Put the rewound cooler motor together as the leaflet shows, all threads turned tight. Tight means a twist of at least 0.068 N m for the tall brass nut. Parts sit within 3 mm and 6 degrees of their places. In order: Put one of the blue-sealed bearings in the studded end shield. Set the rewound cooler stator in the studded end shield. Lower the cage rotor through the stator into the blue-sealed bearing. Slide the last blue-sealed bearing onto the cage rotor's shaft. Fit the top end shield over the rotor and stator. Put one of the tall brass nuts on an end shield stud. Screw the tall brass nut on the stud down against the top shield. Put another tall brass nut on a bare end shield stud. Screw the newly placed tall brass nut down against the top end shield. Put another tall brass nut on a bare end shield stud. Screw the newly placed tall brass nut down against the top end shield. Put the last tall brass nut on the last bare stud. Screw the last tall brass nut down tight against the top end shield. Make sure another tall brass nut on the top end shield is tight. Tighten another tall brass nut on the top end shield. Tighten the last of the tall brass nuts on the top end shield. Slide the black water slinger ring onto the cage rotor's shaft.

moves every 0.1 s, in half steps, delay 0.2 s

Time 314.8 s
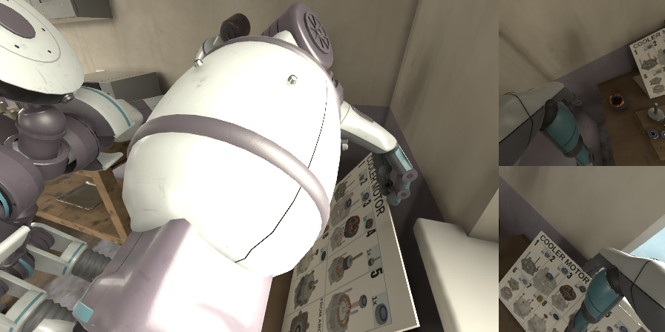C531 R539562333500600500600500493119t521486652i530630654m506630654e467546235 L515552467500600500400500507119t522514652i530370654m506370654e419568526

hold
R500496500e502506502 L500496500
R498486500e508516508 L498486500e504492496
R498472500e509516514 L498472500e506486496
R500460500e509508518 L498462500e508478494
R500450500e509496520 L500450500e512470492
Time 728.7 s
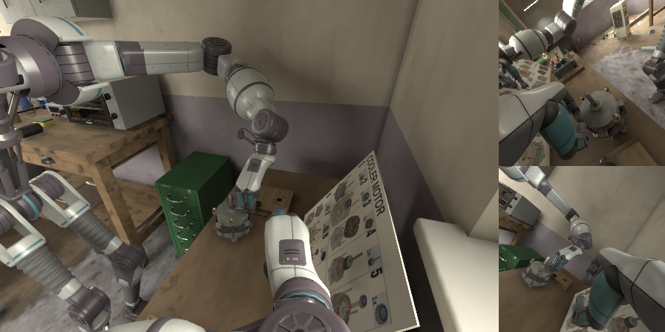C531 R510592325507582556510443582019t524531633i525586635m508554593e399575262 L495613383501600500543500590000t528455634i527430636m509444579e465519500

L500504502500530500500
L500504502500530500500t499482489m500500499
L500504500502530500500
L500504500502530500500e515502467
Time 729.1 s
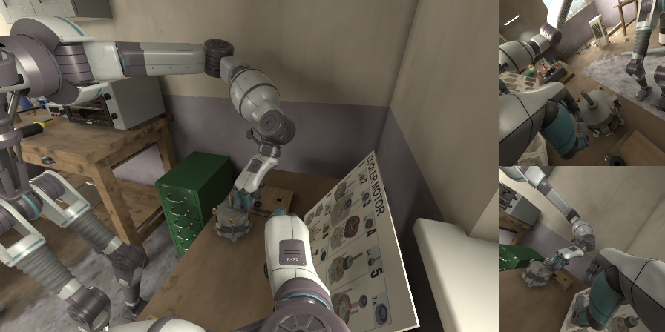C531 R510592325507582556510443582019t524531633i525586635m508554593e399575262 L495613383501600500561500580000t528455634i527430636m509444579e467520495

L500504500500528500500
L500504500500518500500
L500504502500508500500
hold
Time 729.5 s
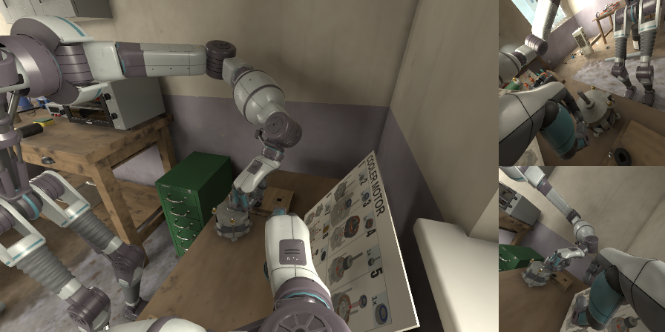C531 R510592325507582556510443582019t524531633i525586635m508554593e399575262 L495613382500600500575500566000t527454633i527431636m509444579e469521490

hold
L500500500
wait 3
Lt499485491i503515491
Lt499493497i501506497
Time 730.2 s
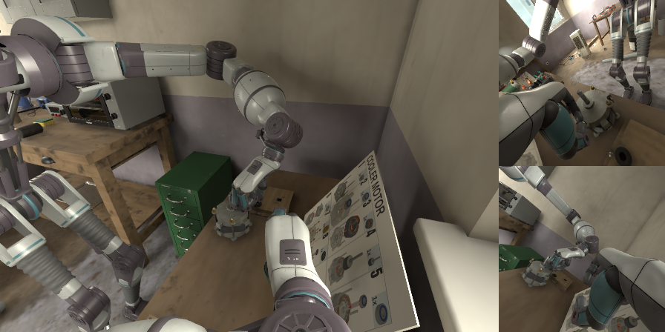C531 R510592325507582556510443582019t524531633i525586635m508554593e399575262 L495613383500600500576500565000t527454633i527431636m509444579e470522489

Lt500501500i499500500
Li499499500
Lt501502500i500499500
Li500498500
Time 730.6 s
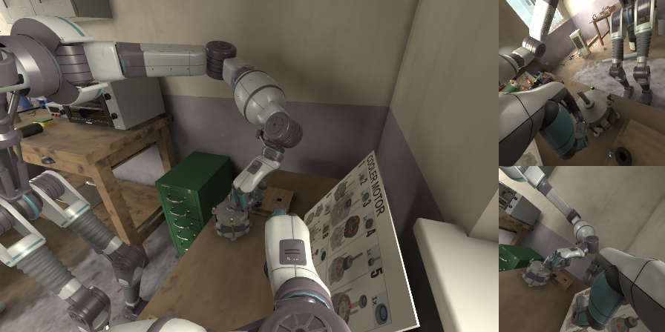C531 R510592325507582556510443582019t524531633i525586635m508554593e399575262 L495613383500600500576500565000t526454633i527431636m509444579e470522489

Lt500503500i499497500
Lt500503500i499496500
Lt499502500i499496500m500501506
Lt498501500m500502509
Lm500502509
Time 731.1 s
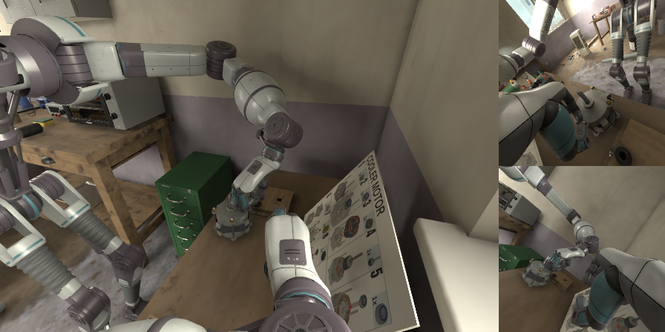C531 R510592325507582556510443582019t524531633i525586635m508554593e399575262 L495613383500600500576500565002t527458633i527426636m509444579e470522489

Lm500500507
Lm500499505
Lt499500500m500500503
Lm500500502
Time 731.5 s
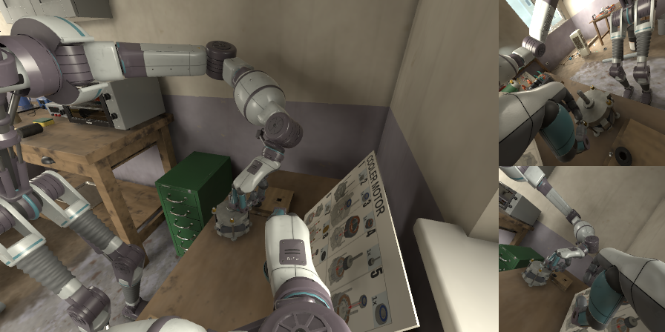C531 R510592325507582556510443582019t524531633i525586635m508554593e399575262 L495613383500600500576500565003t525459633i526424636m509446590e470522489

hold
L500502502500494500500
L500504502500484500500
L501504506502454500500e481492539
L501502506502422500500e467478567
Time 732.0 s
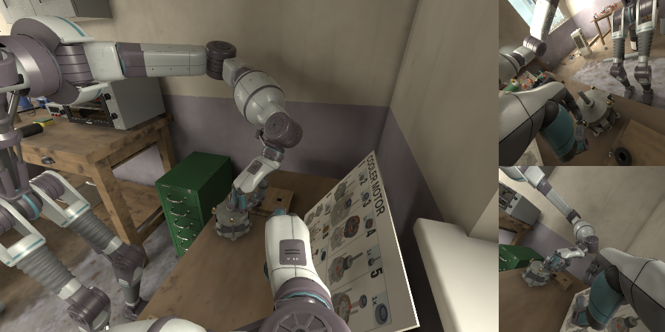C531 R510592325507582556510443582019t524531633i525586635m508554593e399575262 L495613383500600500574500567003t524459633i526424636m509446592e470522490

L499498506500410500500
L497498505496422501500e468468559
L498498502496436499500
L501500504500442498500
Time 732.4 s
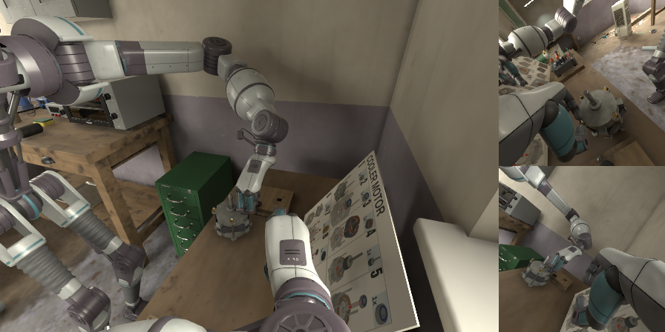C531 R510592325507582556510443582019t524531633i525586635m508554593e399575262 L495614384500600502539498592003t524459633i526424636m509446592e465519500

L499502504500446498500e492454511
L498498500498464498500
hold
hold
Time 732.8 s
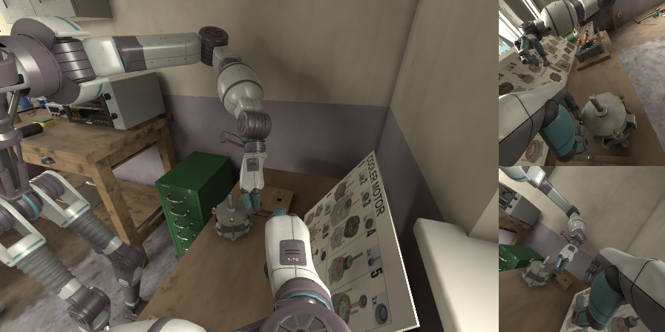C531 R510592325507582556510443582019t524531633i525586635m508554593e399575262 L495614385500600501493499600003t524459633i526424636m509446592e462510505

hold
L500498502t500499500i500502500
L500496502t500495500i501505500
Li501506500
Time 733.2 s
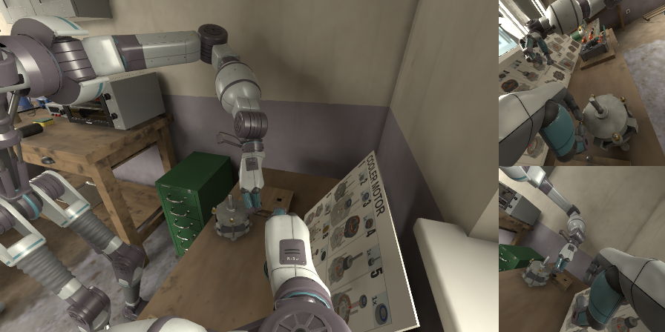C531 R510592325507582556510443582019t524531633i525586635m508554593e399575262 L495614385500600500490500600003t524459633i526424636m509446592e461508506

Lt500496500i501506500
Lt500497500i500506500
Lt500501500i500501499
L500502502t501494496i502507495m500500499
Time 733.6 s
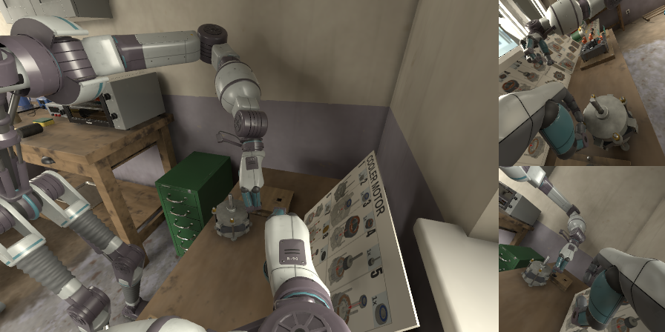C531 R510592325507582556510443582019t524531633i525586635m508554593e399575262 L495613385500600500490500600000t524454633i527430636m509446592e461508506

Lt502489494i503511493m500500496
Lt501490495i502511494
Lt501489494i501512493m500500496
Lm500500496
Lt502488494i503513493m500500496
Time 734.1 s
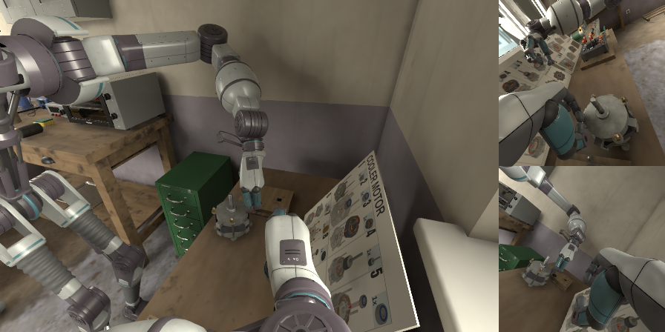C531 R510592325507582556510443582019t524531633i525586635m508554593e399575262 L495613385500600500490500600000t525454633i528430636m509446589e461508506

Lt502487493m500500496
hold
Li500514492m500499497
Lt501486492i499515491
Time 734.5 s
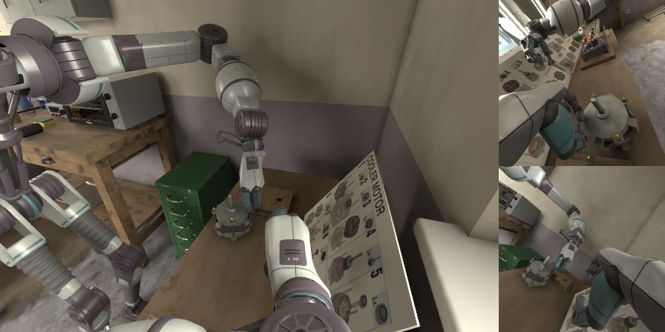C531 R510592325507582556510443582019t524531633i525586635m508554593e399575262 L495613385500600500490500600000t525454633i531430636m509446584e461508506

hold
Lt502485491i499516491m500500499
Lt502484491i493513492
Lt504484492i496515491m500500499
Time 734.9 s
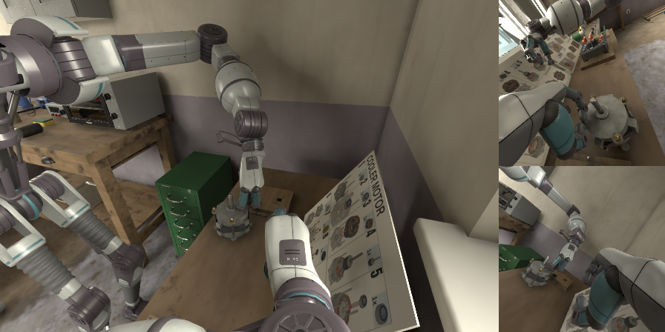C531 R510592325507582556510443582019t524531633i525586635m508554593e399575262 L495613385500600500490500600000t524454633i537433635m509445581e461508506

Lt504485492i501513492m500500499
Lt504486493i500513492
Li502514492m500500499
Lt505485492
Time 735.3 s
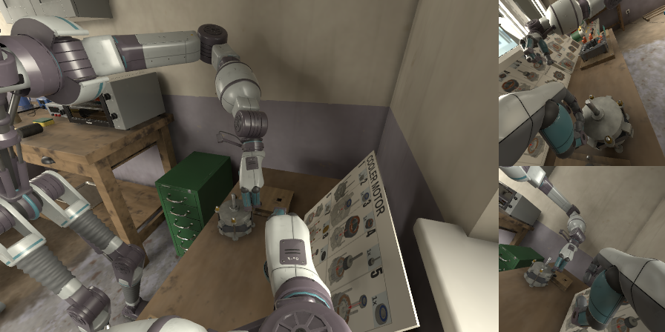C531 R510592325507582556510443582019t524531633i525586635m508554593e399575262 L495614385500600500490500600000t522449631i529437633m509445580e461508506

Lt505484492i503515491m500499499
L502502500
hold
Lt505483491i503515490
L502500500
hold
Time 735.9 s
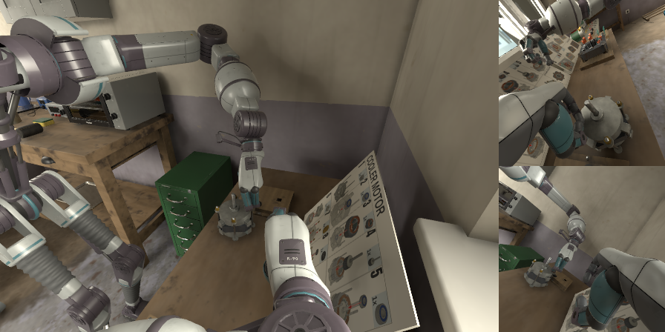C531 R510592325507582556510443582019t524531633i525586635m508554593e399575262 L494614385500600500491500600000t522449632i528437634m509444579e461508506

hold
Lt505487493i502512492m500501501
Lt503497498i500501497m500501506
Lt502507501i498490500m500502512
Lt502510502i498488501m500501511
Lm500500507
Li499494502
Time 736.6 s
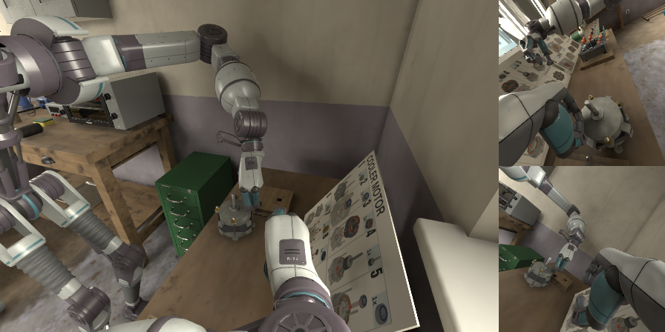C531 R510592325507582556510443582019t524531633i525586635m508554593e399575262 L494614385500600500491500600000t522450631i528434634m509446585e461508506

Li499498501
hold
Li500501500
hold
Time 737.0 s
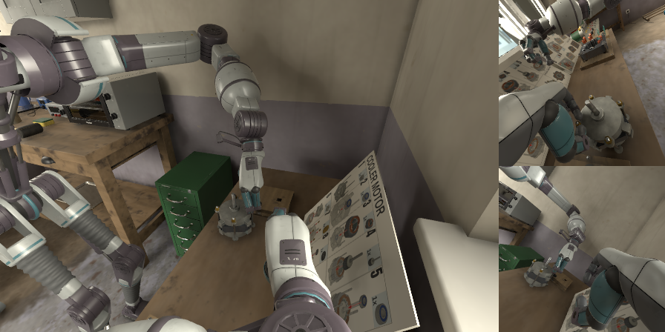C531 R510592325507582556510443582019t524531633i525586635m508554593e399575262 L495614385500600500490500600004t524459634i526424636m509446592e461508506

hold
L510500497500510500500t500497500i500503500
L519500491500518500500t501495500i501505500
L519500491500516500500i501505500
Lt500496500i501505500
Lt500497500i500501500
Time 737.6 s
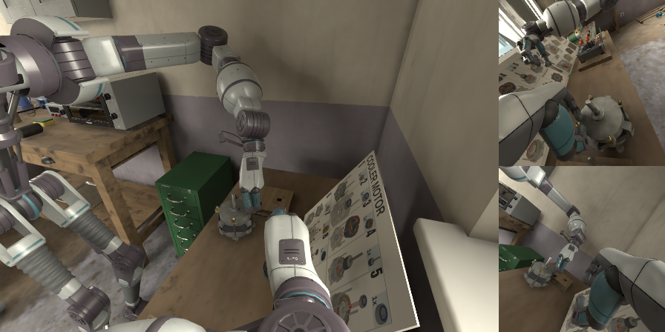C531 R510592325507582556510443582019t524531633i525586635m508554593e399575262 L495614384500600500495500600001t524458634i527426636m509446592e462510505

Lt500498498i500503498m500500499
Lm500500498
Lt500497498i501505498m500500497
Lt500496498
